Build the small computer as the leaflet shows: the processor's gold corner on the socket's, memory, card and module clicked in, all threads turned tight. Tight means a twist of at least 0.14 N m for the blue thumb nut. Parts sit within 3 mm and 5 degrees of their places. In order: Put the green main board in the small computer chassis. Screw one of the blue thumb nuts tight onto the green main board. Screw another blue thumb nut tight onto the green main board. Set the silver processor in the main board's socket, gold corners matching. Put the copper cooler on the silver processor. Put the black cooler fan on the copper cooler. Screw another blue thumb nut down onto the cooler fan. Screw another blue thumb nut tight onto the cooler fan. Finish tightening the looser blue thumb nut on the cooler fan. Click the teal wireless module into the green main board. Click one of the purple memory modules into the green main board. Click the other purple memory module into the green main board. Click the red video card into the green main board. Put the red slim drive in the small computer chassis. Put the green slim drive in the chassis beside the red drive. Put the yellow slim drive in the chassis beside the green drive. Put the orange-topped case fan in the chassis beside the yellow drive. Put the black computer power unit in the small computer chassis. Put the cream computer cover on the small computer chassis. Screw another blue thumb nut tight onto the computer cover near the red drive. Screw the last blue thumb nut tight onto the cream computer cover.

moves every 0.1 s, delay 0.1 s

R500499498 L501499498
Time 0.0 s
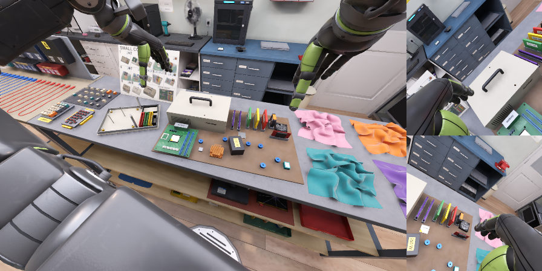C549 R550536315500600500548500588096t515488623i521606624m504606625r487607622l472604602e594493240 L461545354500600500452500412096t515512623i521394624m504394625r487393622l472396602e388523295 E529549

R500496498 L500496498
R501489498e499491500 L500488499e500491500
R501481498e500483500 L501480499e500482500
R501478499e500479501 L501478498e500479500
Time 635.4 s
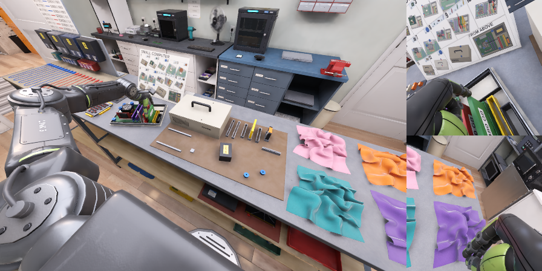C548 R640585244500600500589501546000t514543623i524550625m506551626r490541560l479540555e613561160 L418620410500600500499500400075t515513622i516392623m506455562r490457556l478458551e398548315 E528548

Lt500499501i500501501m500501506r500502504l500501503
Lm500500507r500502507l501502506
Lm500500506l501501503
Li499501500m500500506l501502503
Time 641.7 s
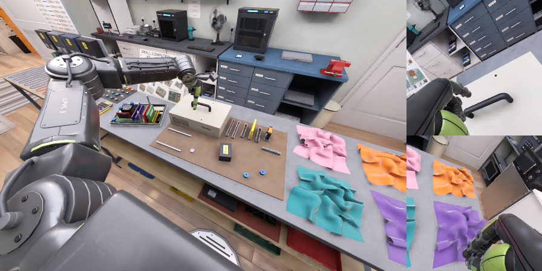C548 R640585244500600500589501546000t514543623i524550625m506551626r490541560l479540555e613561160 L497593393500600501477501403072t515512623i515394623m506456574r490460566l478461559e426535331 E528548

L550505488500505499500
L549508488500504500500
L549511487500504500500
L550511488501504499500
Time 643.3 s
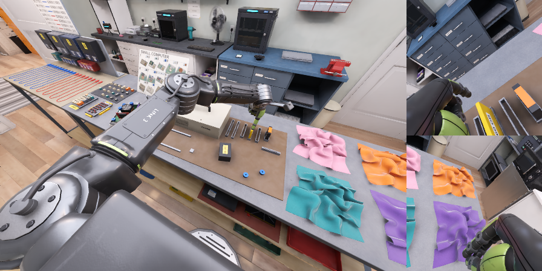C548 R640585244500600500589501546000t514543623i524550625m506551626r490541560l479540555e612561160 L564612378500600501458501409072t515512623i515394623m506456574r490460566l478461559e482547330 E528548

hold
hold
L497499500
hold
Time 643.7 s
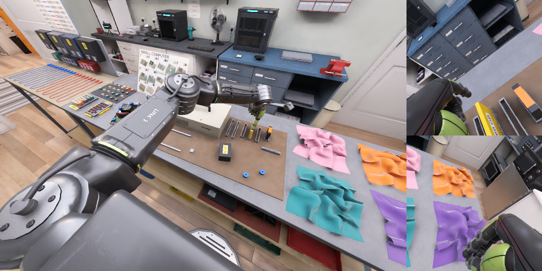C548 R640585244499600500589501546000t514543623i524550625m506551626r490541560l479540555e612561160 L564612378500600501458501409072t515512623i515394623m506456574r490460566l478461559e482547330 E528548

hold
hold
L499499500
hold
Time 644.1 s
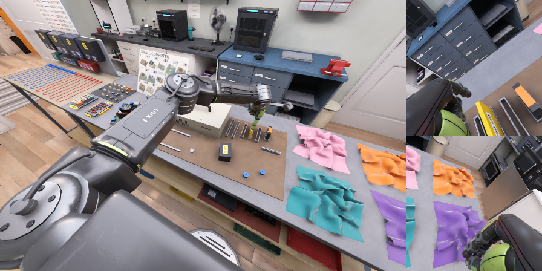C548 R640585244499600500589501546000t514543623i524550625m506551626r490541560l479540555e612561160 L564612378500600501458501409072t515512623i515394623m506456574r490460566l478461559e482547330 E528548

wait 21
L498500499
L498509499
L499518499
L499518499
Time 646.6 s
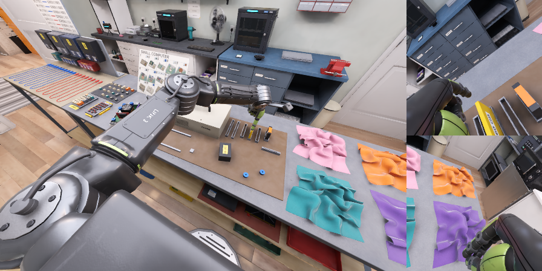C548 R640585244499600500589501546000t514543623i524550625m506551626r490541560l479540555e612561160 L564615378500600501458501409072t515512623i515394623m506456574r490460566l478461559e483550330 E528548

L499512500
L498505500
hold
hold
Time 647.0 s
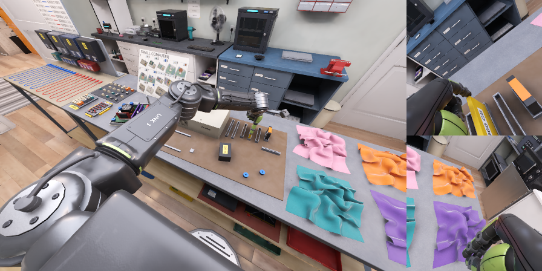C548 R640585244499600500589501546000t514543623i524550625m506551626r490541560l479540555e612561160 L564620378500600501458501409072t515512623i515394623m506456574r490460566l478461559e483552330 E528548

L499499499
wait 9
Lt500491501i500508502
Li500512502
Lt500495501i500507502
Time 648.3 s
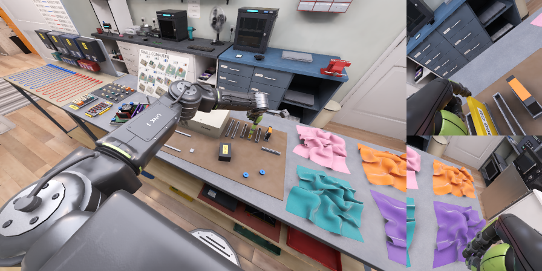C548 R640585244499600500589501546000t514543623i524550625m506551626r490541560l479540555e612561160 L564620378500600501458501409068t515509623i515396624m506456574r490460566l478461559e483552330 E528548

Lt500491503i500511503r500500499
Lt500484504i500518504m500500497r500500497l501500498
Lt500477504i500523504
Lm500500497r500500497l501499497
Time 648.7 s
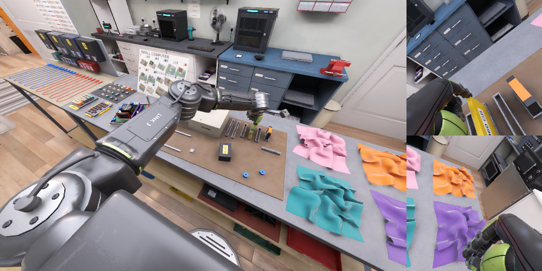C548 R640585244499600500589501546000t514543623i524550625m506551626r490541560l479540555e612561160 L564620378500600501458501409068t515510624i515398625m506456572r490460564l479461558e483552330 E528548

Li501522503m500500497r500500497
Lm500500497l501500498
Lm500500497r500500497l500500498
hold
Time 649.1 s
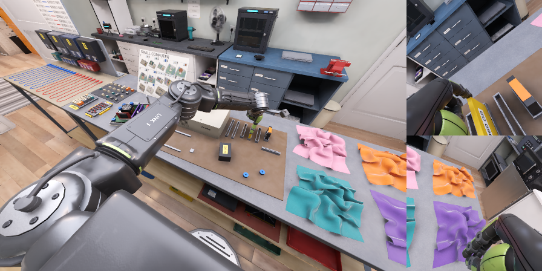C548 R640585244499600500589501546000t514543623i524550625m506551626r490541560l479540555e612561160 L564620378500600501458501409067t515509624i515398625m506456567r490460560l479460555e483552330 E528548

Lm500500497r500499497l500500498
L498496500
L498492500m500500497r500499498l500499498
L499485500
L497480500m500499498r500499498
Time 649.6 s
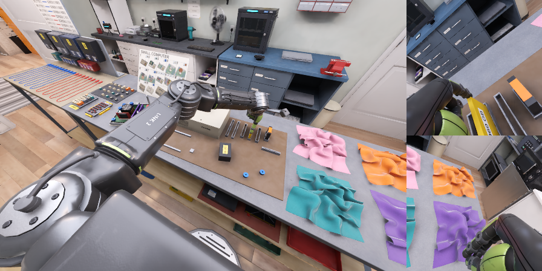C548 R640585244499600500589501546000t514543623i524550625m506551626r490541560l479540555e612561160 L564618378500600501458501409067t515509624i515398625m506456564r490459558l478460552e482550330 E528548

L486474502500499500500e489483505
L474470505500498500500r500499499l500499499e477478508
L465467507500497500500e469478509
L460467508500496500500e464478507
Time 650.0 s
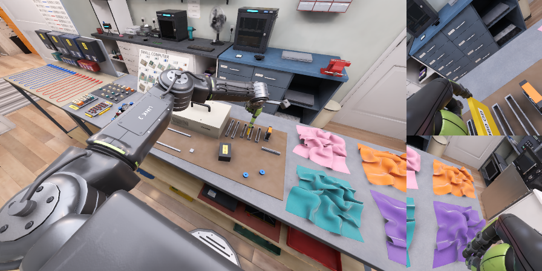C548 R640585244499600500589501546000t514543623i524550625m506551626r490541560l479540555e612561160 L557607380500600501460501408068t515509624i515398625m506455563r490458556l478459551e472541333 E528548

L459467509500497500500r499498499e464480505
L459467509499497500500e465482503
L458469509499496500500e465484501
L456472509500496500500e463487499
